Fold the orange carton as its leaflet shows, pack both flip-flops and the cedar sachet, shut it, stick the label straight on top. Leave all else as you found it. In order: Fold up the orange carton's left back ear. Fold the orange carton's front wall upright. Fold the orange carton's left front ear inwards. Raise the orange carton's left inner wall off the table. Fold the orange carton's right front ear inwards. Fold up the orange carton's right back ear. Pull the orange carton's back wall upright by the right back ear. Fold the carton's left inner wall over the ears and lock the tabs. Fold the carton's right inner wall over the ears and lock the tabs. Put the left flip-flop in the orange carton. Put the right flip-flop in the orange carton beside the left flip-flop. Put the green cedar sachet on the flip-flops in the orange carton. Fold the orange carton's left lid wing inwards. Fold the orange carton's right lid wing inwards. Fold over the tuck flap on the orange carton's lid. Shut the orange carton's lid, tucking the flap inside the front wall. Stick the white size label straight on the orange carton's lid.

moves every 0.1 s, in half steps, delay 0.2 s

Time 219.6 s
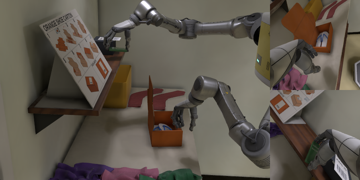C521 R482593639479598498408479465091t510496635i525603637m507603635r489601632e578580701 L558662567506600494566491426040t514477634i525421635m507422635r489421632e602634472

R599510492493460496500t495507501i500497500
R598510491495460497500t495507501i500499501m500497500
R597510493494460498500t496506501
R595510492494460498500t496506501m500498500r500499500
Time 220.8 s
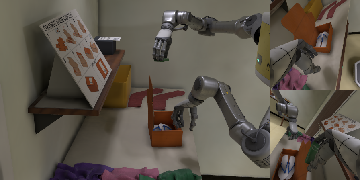C521 R538605633491597480464478409092t509495635i525603637m507604635r489601631e611580726 L558662567506600493566491426040t514477634i525421635m507422635r489421632e602634472

R517598461528472505500t494511501i500495501m500495500
R519598462528472505500t494508501i500497501m500496500
R519598462528474505500t495506501i500498501m499497500
R514600466522476503500t496506501r500499500
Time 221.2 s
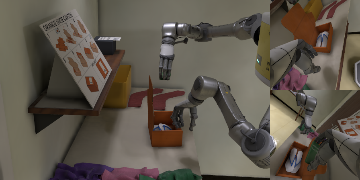C521 R542625626492600497484495401092t510495634i525603636m507603635r489600631e604588720 L558662567506600493566491426040t514477634i525421635m507422635r489421632e602634473

R510602471514480500500t496508501
R509604480503486495500t495512501i500495500m500496499
R505606486494492491500t495515502i500494501m500495500
R500598493485498490500t495514502
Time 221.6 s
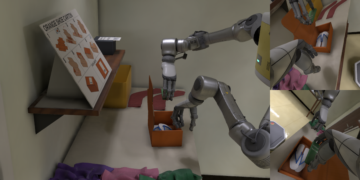C521 R544647620491599509501509400094t509494634i525604636m507604635r489600631e597598712 L558662567506600493566491426040t514477634i525421635m507422635r489421632e602634473

R499588497481500489500t495512501
R500562500486500493500t495510501i499494501
R500528500492500497500t494511501m500494500r500498500
Rt494511501
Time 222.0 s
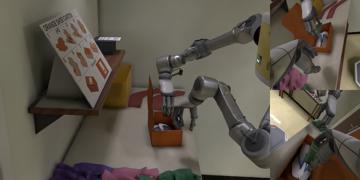C521 R544668618499600498503498400093t509495634i525604636m507604635r489600631e600611708 L558662567506600493566491426040t514477634i525421635m507422635r489421632e602634472

Rt494510501
Rt495510501i500496501
R503498499t495509501m500495500
Rt495509501i500496500
Rt495509501
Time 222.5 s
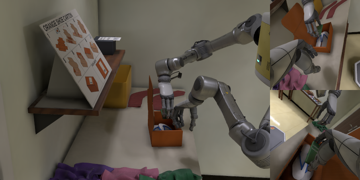C521 R544669618500600496503496400093t509495634i525604637m507604635r489599631e601611708 L558662567506600494566491426040t514477634i525421635m507422635r489421632e602634472

Rt495509501
Rt495508501m500496500r500500501
Rt496507501i500497501
Rt496506501i500498501
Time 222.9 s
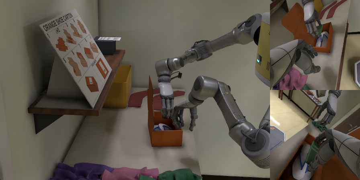C521 R544669618500600496503496400093t509494634i525603636m507604635r489599631e601611708 L558662567506600493566491426040t514477634i525421635m507422635r489421632e602634472

R501502498t496506501m500497500r500502500
R496530499t496508501m500496500
R493558500t496511501i500495500
R491570499t496513502m500495500
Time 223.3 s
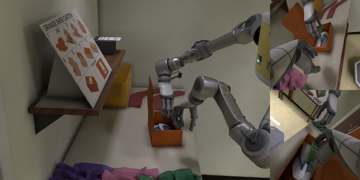C521 R544669618499600496503496400094t509493634i525604636m507604635r489600632e601612707 L558662567506600494566491426040t514477634i525421635m507422635r489421632e602634472

R493564500t496513502i499494501
R497552501t496511502i499495501
R500540500t496509501i499496501
R503532499t496509501
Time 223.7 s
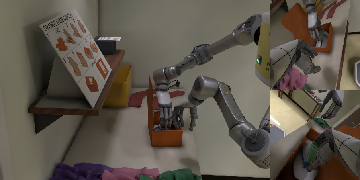C521 R542682618500600496503496400093t509494634i526604636m507604635r489601632e601617704 L558662567506600493566491426040t514477634i525421635m507422635r489421632e602634472

R503526499t496511501i500495501
R503516499t496510501
Rt496510501
Rt495509501
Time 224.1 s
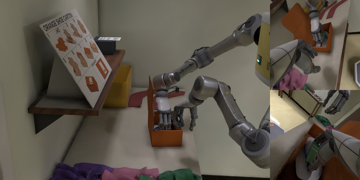C521 R542689618499600496503496400094t509494634i525604636m507604635r489601632e602620701 L558662567506600494566491426040t514477634i525421635m507422635r489421632e602634472

Rt495508501i500496501m500496500
Rt496506501i500497500m500497500
Rt499502500i500499500m500499500
Rt500501500i500501500m500501500
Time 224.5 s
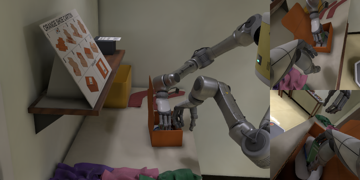C521 R542690618499600496503496400093t509494634i525604636m507604635r489601632e602621701 L558662567506600494566491426040t514477634i525421635m507422635r489421632e602634472

Rt500500501r500501500
Rt500500501i500501500m500501500r500502500
Rt500500501i500501500m500501500r500502500
Rt500499500i500503500m500503500r500504500
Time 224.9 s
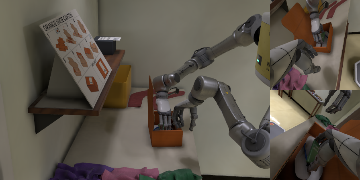C521 R542690618499600496503496400097t509492633i526606636m508605635r489602632e602621701 L558662567506600494566491426040t514477634i525421635m507422635r489421632e602634472

Rt499494497i500507498m500509499r500507500
Rt499493496i499510497m499511498r500514497
Rt499493496i499507497m499508498
Rt500498498m499503499r500507498
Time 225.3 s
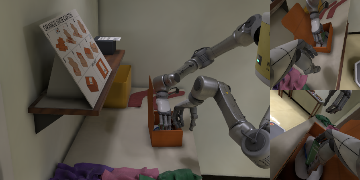C521 R542691619499600497503497400104t508486631i526611635m508612635r489608632e602621701 L558662567506600494566491426040t514477634i525421635m507422635r489421632e602634472

Rt500501501
hold
Rt500501500r500499500
Rt500501499
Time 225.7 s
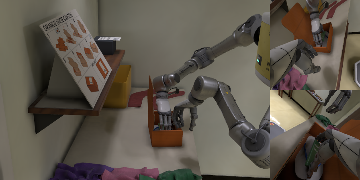C521 R542691618500600496503496400104t508482629i525616633m507617633r489618629e602621701 L558662567506600494566491426040t514477634i525421635m507422635r489421632e602634472

Rt500501500
Rt500502501
hold
hold
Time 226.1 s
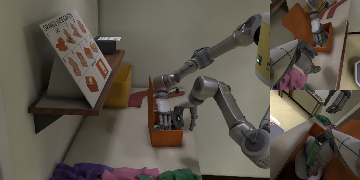C521 R542691618500600496503496400104t508484630i525617633m506617633r489617629e602621701 L558662567506600494566491426040t514477634i525421635m507422635r489421632e602634472

hold
R501492498 L493490503508492498500t500502500i500498500m500497500r500497500
R500488500 L485480504515484496500t499504500i500496500m500496500r500496500
R500484500 L477472506522480493500
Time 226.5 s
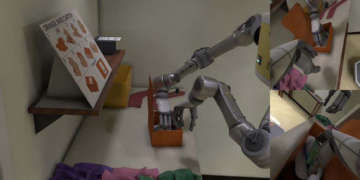C521 R542691618500600496503496400104t508485631i525617633m506617633r489617629e602621701 L558662567506600494566491426040t514477634i525421635m507422635r489421632e602634472

R503482499 L474470506524476492500m500498500
R506474499 L474470506526474494500
R508464498 L474470506526474494500
R512452501 L477470506526476494500
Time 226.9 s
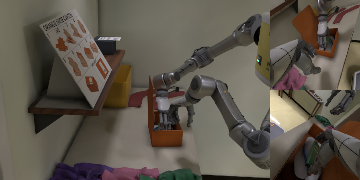C521 R542688618499600496503496400104t508485631i525617633m506617633r489617629e602620702 L554657569511599509576497435047t513481634i525418635m507418635r488417632e604636473

R513444502 L477470506526476494500
R514442500 L475472505527476492500
R514450500501498498500 L477474506527474492500
R510468500 L478474504526474494500
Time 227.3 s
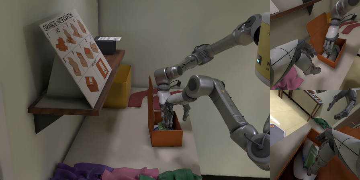C521 R544679619499600496503497400104t508485631i525617633m506617633r489617629e602616705 L548651571513595529586504450048t513481634i525417635m507417635r488417632e608639475

L478474504526474494500
L478474504524476492500
L478476507524476492500
L479476505526474494500
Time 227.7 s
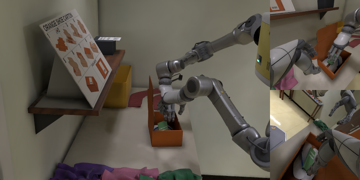C521 R545672619500600497504497400104t508485631i525617633m506617633r489617629e602613707 L543645573511586549594506467048t513481634i525417635m507417635r488417632e612644479

L479476505526474494500
L481476507526474494500
L481478507526476494500
L484480506524478492500
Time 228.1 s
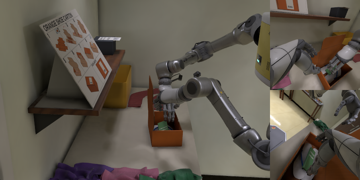C521 R545672619500600497504497400104t508485631i525617633m506617633r489617629e602613707 L537639576505574567599504488048t513481634i525417635m507417635r488417632e617650488

L488482504519482493500
L493490503511488498500
L500496500
hold
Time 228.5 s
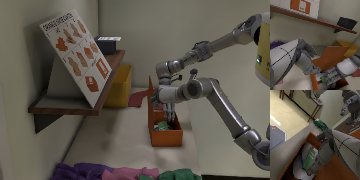C521 R545672619500600497504497400104t508485631i525617633m506617633r489617629e602613707 L533635577498563578600500502048t513481634i525417635m507417635r488417632e619653494

L503498499500500500500
R503498495499500502500t500502501i500498501m500498501r500498501 L500500500
R508498484497500508500t501505503i500495503m500494502r500495502 L489500498
R514496468497500515500t501508503i500491503m500491502r500492502 L478502497
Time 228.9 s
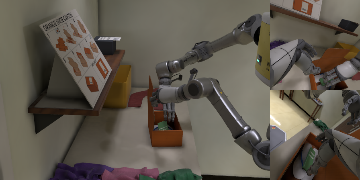C521 R545672619500600497504497400104t508485631i525617633m506617633r489617629e602613707 L533635578497562579600500504048t513481634i525417635m507417635r488417632e620654496

R520496456495500521500t502510502i500489502m500490501r500490501 L473504496
R525496449493498524500t502511501i500490500m500489500r500489500 L471504497
R527496446493498524500t501508500i500491500m500489500r500489500 L466504496500500500500
R525496445493498524500t500501499i500491500m500489500r500489500 L462506496
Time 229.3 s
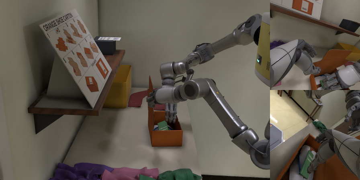C521 R547671612488599494505495400094t510495634i525605636m506606635r489607631e605618706 L528636578497562579600500504048t513481634i525417635m507417635r488417632e617653496

R524496446492498526500t500501500i500490500m500489500r500490500 L460508495
R524496446492498526500t501503500i500490500m500489500r500489500 L462506496
R522498450493498524500t501507500i500490500m500489500r500489500 L466504496
R517502456494498520500t502510500i500489500m500489500r500489500 L469504496
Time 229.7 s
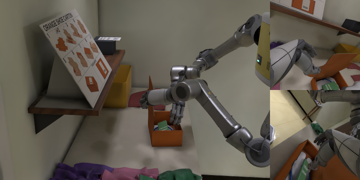C521 R551671602473596490507491401079t510500634i524595635m506594635r489595631e610625703 L521637577497562579600500504048t513481634i525417635m507417635r488417632e613651496

R510512468495498514500t502511500i500489500m500490500r500490500 L471506497500500500500
R499522480496500509500t502511500i500495500m500495500r500495500 L472504498
R491532492499500504500t502511500i500495500m500496500r500496500 L484502499
R491534496t502511500
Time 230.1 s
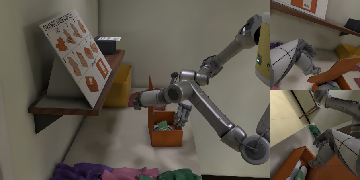C521 R553671593460591485510488401055t512510634i524582635m506580635r489581631e615634697 L513638577498562579600500503048t513481634i525417635m507417635r488417632e608649497

R493530500t500502500
R497528501t500506499i500494499m500497499
R499528502t500501500i501500500m500501500
R500526500i501500500m500501500
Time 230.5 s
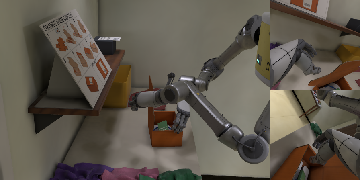C521 R551678591459590485510488401039t514522634i524577635m506576635r489577631e616636695 L511639577498562579600500504048t513481634i525417635m507417635r488417632e607648497

R498522499t500506500i500498500m500499500 L501498498
R499518497t500501500i500501500m500500501
R501510498t500501500
Rm500501500
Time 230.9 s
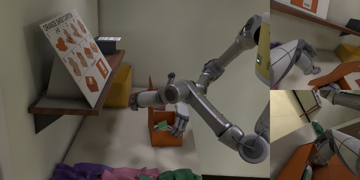C521 R550684592459590485510488401035t514524634i525575635m506576635r489577631e617637694 L511639577497562579600500504048t513481634i525417635m507417635r488417632e607648497

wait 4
L502498501
hold
hold
hold
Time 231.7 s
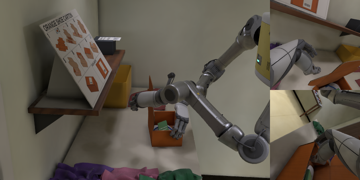C521 R550686591459590485510488401035t514525634i525576635m506576635r489577631e617638694 L511639577497562579600500504048t513481634i525417635m507417635r488417632e607648497

Rt500503500i500497500m500497500r499497500
Rt501504500i500495500m500495500r499495500
Rr500495500
Rt501503500i500495500m500495500r500495500
Rt500503500i500495500m500495500r500495500
Ri500495500r500495500
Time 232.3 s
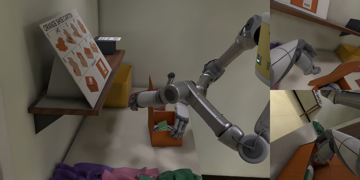C521 R550686591459590485510488401027t515528634i525572635m506572635r488573631e617638694 L511639577497562579600500504048t513481634i525417635m507417635r488417632e606648497

Rt500503500i500495500m500495500r500495500
Rt500503500i500495500m500495500r500495500
Rt501503500i500495500m500495500r500495500
Rt501504500i500501500m500495500r500495500
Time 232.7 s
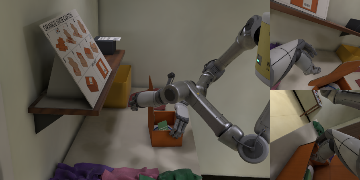C521 R550686591459590485510488401019t515531634i525567635m506567635r489567631e617638694 L511639577497562579600500504048t513481634i525417635m507417635r488417632e607648497

Rm500495500r500495500
Rt501504500m501500500r500499500
Rt501504501m500501500r500501500
Rt499500500i499499500m500499500r500499500
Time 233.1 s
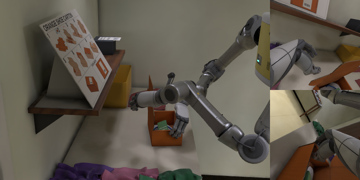C521 R550685591459590485510488401011t516536634i525565635m506561636r488561632e617638694 L511639577497562579600500504048t513481634i525417635m507417635r488417632e607648497

Rt501511496i499492498m499494498r500497499
Rt502523490i498485495m499491496r500496498
Rt503531486i498483493m499489495r500494498
Rt503529487i498487494
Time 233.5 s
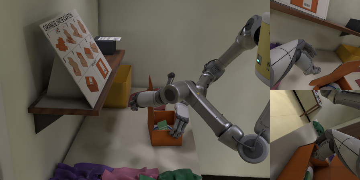C521 R550685591459590485510488401009t516537634i525564635m506561636r488561632e617638694 L511639577497562579600500504048t513481634i525417635m507417635r488417632e606648497

Rt503529487i497486494m500489495
Rt503529487m500489495
Rt503529487r501494498
Rt503529487i499486494 L503498499
Rt503529487
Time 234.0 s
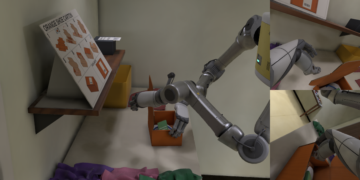C521 R550686591459590485510489401004t517540633i523560634m506560635r488560632e617638694 L511639577497562579600500504048t513481634i525417635m507417635r488417632e606648497

R502500501t502529487 L501516498
R502504501t502529487 L498548499
R503506499t502529487 L498574499
R503510499t502529487 L498582499
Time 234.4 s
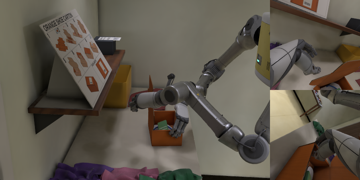C521 R550686591458590485510488401004t517540633i525560634m506559635r489560632e617638694 L511643577497562579600500503048t513481634i525417635m507417635r488417632e608649497

R502514501t502529487 L503576499
R502518501t502529487r500494497 L508564498
Rt502529487 L513544499
R502518501t503530486r500495498 L518522498
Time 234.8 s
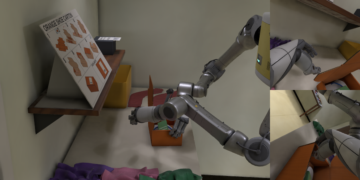C521 R550686591458589485511488401004t517540633i525560634m506559635r489560632e617638694 L511658577498562579600500503048t513481634i525417635m507417635r488417632e613652498

Rt503530486r500496498 L523506498
Rt503530486 L524500500
Rt503530486 L529498503500502500500t500500499
Rt503529486 L535496509
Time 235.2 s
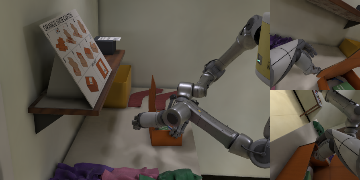C521 R550686591458589485511488401003t517540633i525560634m506559635r489560631e617638694 L515662576497562579600500504048t513481634i525417635m507417635r488417632e617654498

Rt503529486 L539496517
Rt503529486r500496499 L539492531
Rt503530487 L536492543t500503500
Rt503530487 L528490555
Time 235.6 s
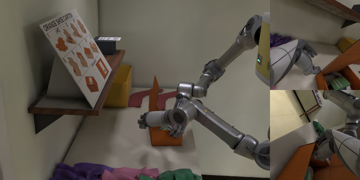C521 R550686591458589485511488401003t517540633i525559634m506559635r489560631e617638694 L523661580498562579600500503046t514479633i525417635m507417635r488417632e624656500

Rt503530487 L517488564t499504501e494506537
Rt503530487 L507488568e474496521
Rt503530487 L498488564e458488508
Rt503530487 L491492557e455486506
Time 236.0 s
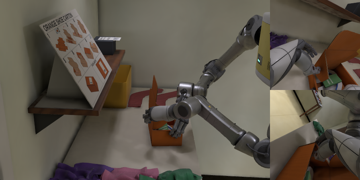C521 R550686591458589485511488401003t517540633i525559634m506559635r489560631e617638694 L527660590498562579600500503048t513481634i525417635m507417635r488417632e625658506

Rt503530486 L489494541e465488505
Rt503530486 Le482494505
Rt503530486
Rt503530487 Lt500499500
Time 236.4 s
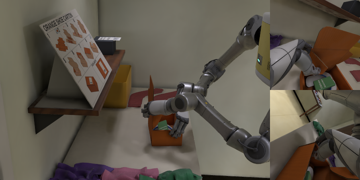C521 R550686591458589485511488401003t517540633i525559634m506559635r489560631e617638694 L525658600498562579600500502050t513483634i525417635m507417635r488417632e617655507

Rt503530487
Rt503530487 Lt500498500
Rt503530486 L500500500
Rt503530486 L497500501t500498500
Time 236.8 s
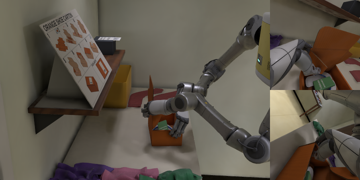C521 R550686591458589485511488401003t517540633i525559634m506559635r489560631e617638694 L525658600498562579600500503050t513483634i525417635m507417635r488417632e617655507

Rt503530486 Lt500498500
Rt503530486 Lt500498500
Rt503530487 Lt500498500
Rt503530487 Lt500498500
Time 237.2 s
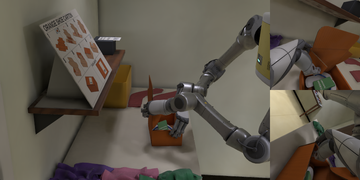C521 R550686591458589485511488401003t517540633i525559634m506559635r489560631e617638694 L525658600498562579600500503049t513482634i525417635m507417635r488417632e616655508

Rt503530487 Lt500499500i500502500m500502500r500502500
Rt503530486 L499500502i500505500m500505500r500505500
Rt503530486 L498500503i500505500m500505500r500505500
Rt503530486 L498500503i500505500m500505500r500505500
Rt503530486 L497500505i500505500m500505500r500505500
Rt503530487 L495500504i500505500m500505500r500505500
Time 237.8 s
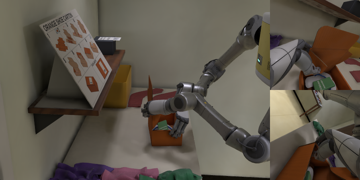C521 R550686591458589485511488401003t517540633i525559634m506559635r489560631e617638694 L525658601498562579600500503043t513481634i525422635m507422635r489422631e616655508

Rt503530487 L494500506i500505500m500505500r500505500
Rt503530487 L497500505i500505500m500505500r500505500e491496499
Rt503530486 L497500505i500505500m500505500r500505500e487494491
Rt503530486 L496500502i500505500m500506500r500506500e485492487
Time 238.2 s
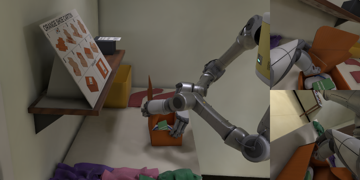C521 R550686591458589485511488401003t517540633i525559634m506559635r489560631e617638694 L523658602498562579600500503037t513481634i525428636m507428636r489428632e615655509

Rt503530486 L498500503i500506500m500506500r500506500e485492490
Rt503530486 L498500503i500506500m500506500r500506500e491496496
Rt503530486 L498502503i500506500m500506500r500506500e494498501
Rt503530487 L498502503i500506500m500506500r500506500e496500502
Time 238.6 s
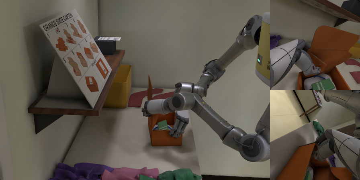C521 R550686591458589485511488401003t517540633i525559634m506559635r489560631e617638694 L523658603498562579600500503030t513481634i525435636m507435636r489435632e613653507

Rt503530487 Li500506500m500501500r500506500e498500503
Rt503530486 L499502502t500499500i500506500r500503500
Rt503530486 Lt502481497i498506497m500504498r500503499
Rt503530486 L499500502t503468492i497512494m499509496r500504498
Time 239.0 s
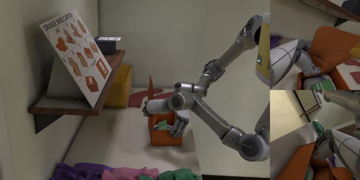C521 R550686591458589485511488401003t517540633i525560634m506559635r489560631e617638694 L522659603498562579600500503026t513482634i525441636m507440636r489442632e612653507

Rt503530486 Lt504460488i496516491m499511495r500506497
Rt503529487 Lt501474491i497516491r500507497
Rt503529487 Lt501475491i497519491m500510496
Rt503529487 Lt500474490i498520491m500511496
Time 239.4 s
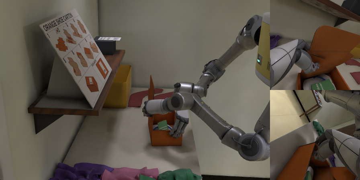C521 R550686591458589485511488401003t517540633i525560634m506559635r489560631e617638694 L522659604498562579600500503005t516466632i522445634m506444634r488444631e612653507

Rt503530487 Lt500473490i496520492m499512496r501506497
Rt503530486 Lt500472489
Rt503530486 Lt499478493i497514494m499508496r500505498
Rt503530486 Lt499477492m501508495r500503499
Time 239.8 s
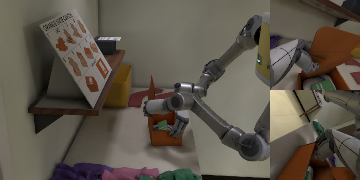C521 R550686591458589485511488401003t517540633i525560634m506559635r489560631e617638694 L522659604498562579600500503004t516467633i525448635m505447635r489446630e612653507

Rt503530487 Lt499473490i496515492m501509494r500504499
Rt503530487 Lt499474491i496514493m500508495
Rt503530486 Lt498480494i497511495m500507497
Rt502523491i498490496m500492497 Lt498484496i500510496m500506497r500503499
